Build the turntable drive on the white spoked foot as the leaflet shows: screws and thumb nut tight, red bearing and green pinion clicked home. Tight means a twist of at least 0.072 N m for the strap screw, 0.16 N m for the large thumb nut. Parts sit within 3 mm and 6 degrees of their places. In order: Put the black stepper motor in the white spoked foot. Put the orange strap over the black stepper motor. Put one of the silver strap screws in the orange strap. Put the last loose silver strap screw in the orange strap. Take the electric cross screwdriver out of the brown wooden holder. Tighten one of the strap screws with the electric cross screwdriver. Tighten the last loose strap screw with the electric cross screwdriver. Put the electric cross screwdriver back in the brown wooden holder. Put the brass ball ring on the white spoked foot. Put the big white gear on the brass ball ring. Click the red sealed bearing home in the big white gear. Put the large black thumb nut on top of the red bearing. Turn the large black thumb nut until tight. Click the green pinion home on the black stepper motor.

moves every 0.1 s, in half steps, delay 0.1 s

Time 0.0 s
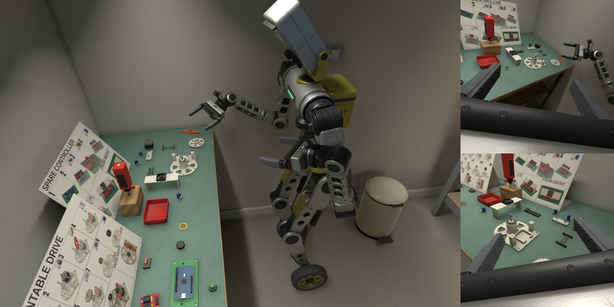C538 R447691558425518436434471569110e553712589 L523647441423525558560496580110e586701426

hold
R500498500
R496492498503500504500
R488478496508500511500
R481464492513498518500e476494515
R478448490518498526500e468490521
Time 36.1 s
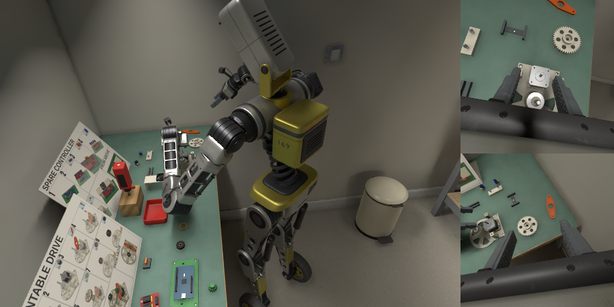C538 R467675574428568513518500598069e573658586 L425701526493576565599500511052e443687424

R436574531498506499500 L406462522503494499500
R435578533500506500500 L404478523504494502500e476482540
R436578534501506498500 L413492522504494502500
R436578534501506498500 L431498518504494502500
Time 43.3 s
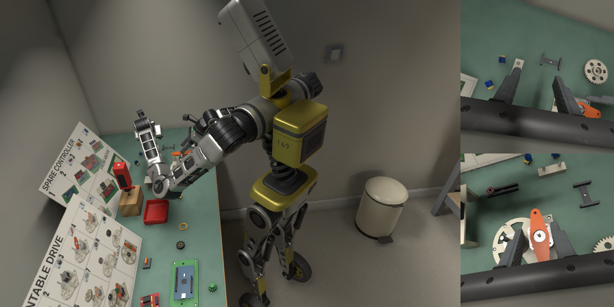C538 R429708530430571494491500600041e533678563 L397695533488573567598500517052e434681436

R524460502
R519470503
R509486500
hold
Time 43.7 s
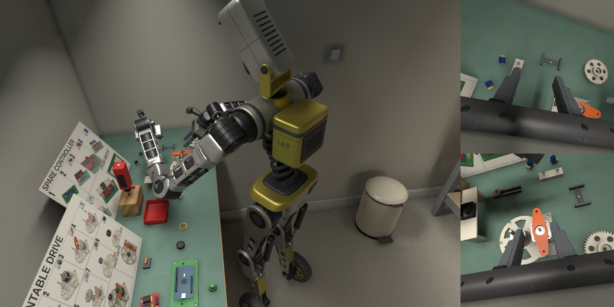C538 R434701530429571494491500600041e535676566 L397695533488573567598500517052e434681436

hold
R522492505500494500500 L490512497500492500492
R549484510501490498500 L479524493502484501500
R570480517501486498500e558480545 L472534492503478499500
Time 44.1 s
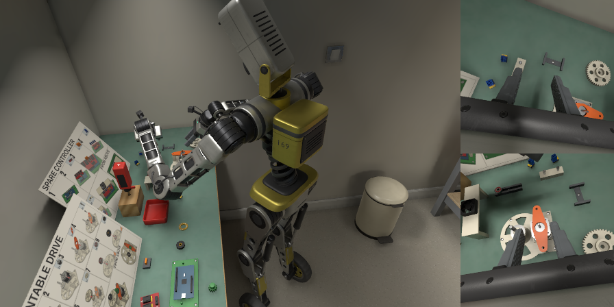C538 R437700531430571492489500599041e536676568 L396697533485573566598500521044e434681436

R581480518499484497500 L466540491504476500500
R587484519499482497500 L468542492504476502500
R589488520499482497500 L474538493502478501500
R587492519499482497500 L482536495502486501500
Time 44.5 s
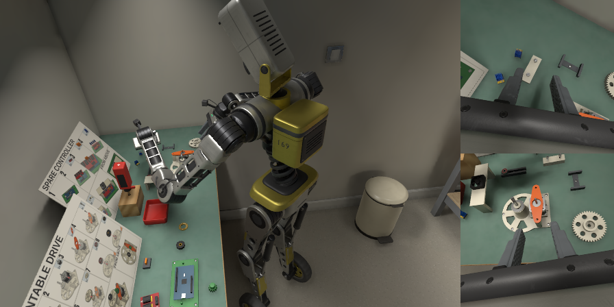C538 R455695535432572484477500597041e551672577 L389705531474572565593500538044e437684435

R579496517501484498500 L490534497502492501500
R563500513501488498500 L496522498
R547500509499490497500
R526500507
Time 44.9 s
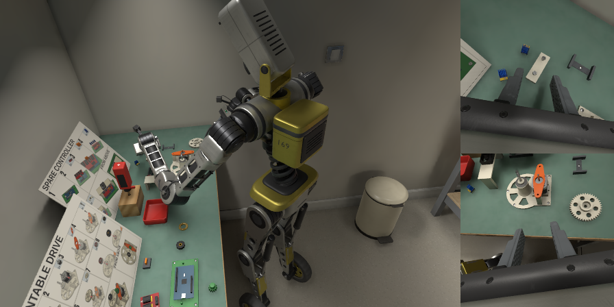C538 R469695538435573478468500595041e569666582 L387711530470571564590500543044e440686434

hold
R500502500
hold
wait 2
L494516511498500499482
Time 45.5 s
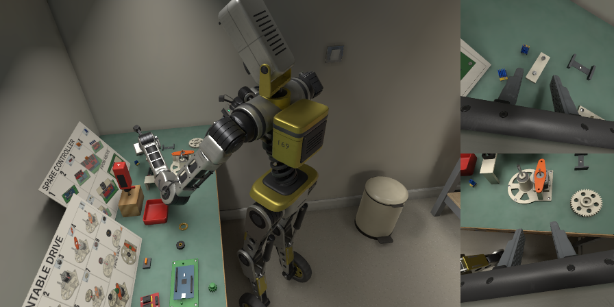C538 R473695539436573476465501594041e572665583 L387711530470571564590500543044e440686434

L488532523
R500500500 L486538526
L489536521499500502500
L492530514
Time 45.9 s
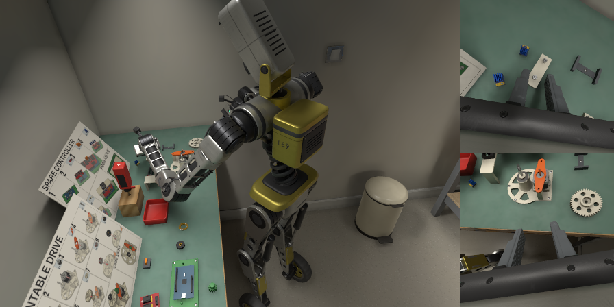C538 R473695539436573476465501594041e572665583 L386715534471572563590499543026e440687439

L495522509
L497512505
hold
hold
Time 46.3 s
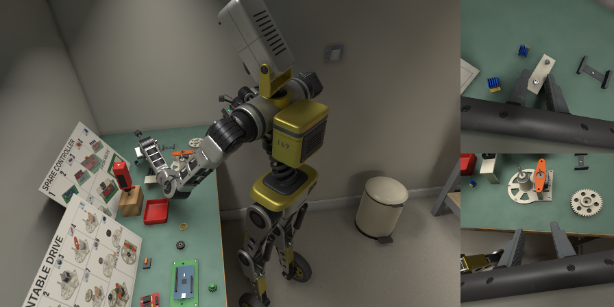C538 R473695539436573476465501594041e572665583 L384721536470572563590500543026e440687442

L501500498500500500474
hold
L500500500
hold
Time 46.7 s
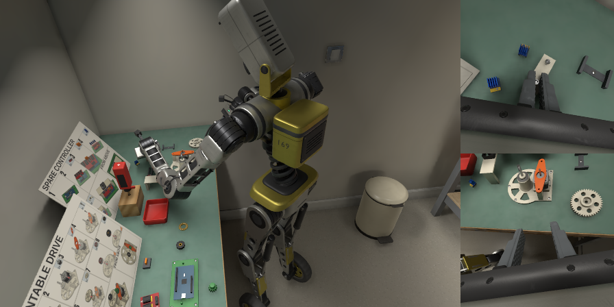C538 R473695539436573476465501594041e572665583 L384721536470572563590500543008e440687442

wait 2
L500490500
L500480500
L500474500
L500472500
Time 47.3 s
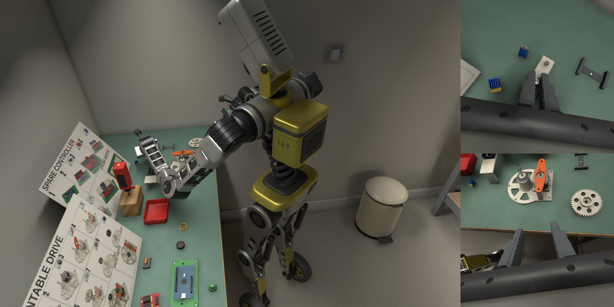C538 R473695539436573476465501594041e572665583 L384720536470572563590500543008e440686442

L505464498500502500500
L515456497
L533450493500506500500e500500487
L553448490500510500500
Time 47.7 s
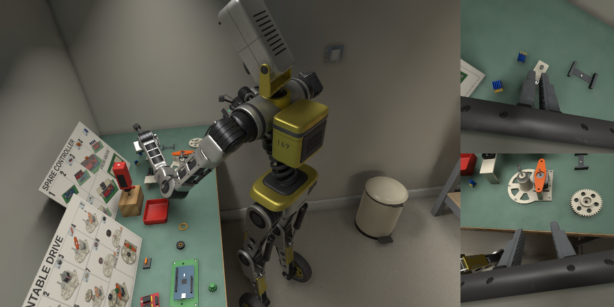C538 R473695539436573476465501594041e572665583 L386711536471572563591500542008e438685440

L575458488500512500500
L588474484500512500500
L594488482501514498500
L590498485499514497500
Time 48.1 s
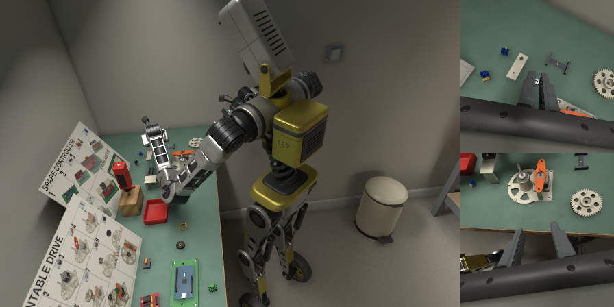C538 R473695539436573476465501594041e572665583 L398703534475571565593501536008e440687434

L573508487498512499500
L553516490500508500500
L528528495
L509534500500502500500
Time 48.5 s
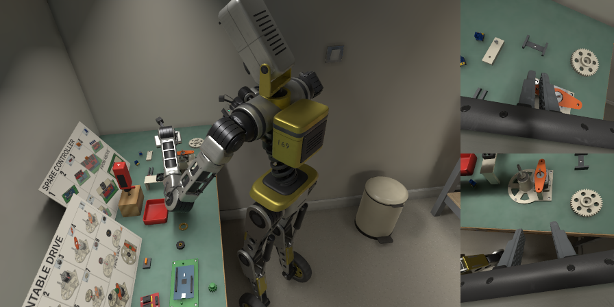C538 R473695539436573476465501594041e572665583 L417703530481572567596501527008e444689428

L502524501
L500510500
hold
hold
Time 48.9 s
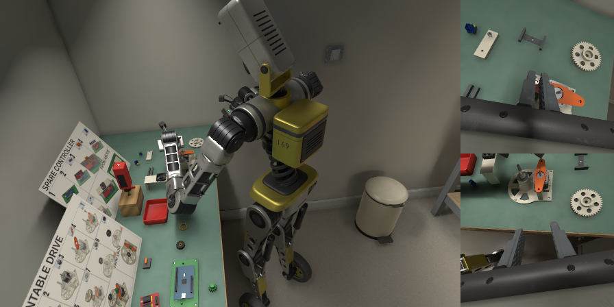C538 R473695539436573476465501594041e572665583 L418708530482572567597500526008e446690427

hold
L500504500
L501506503
L501510503
L500510500
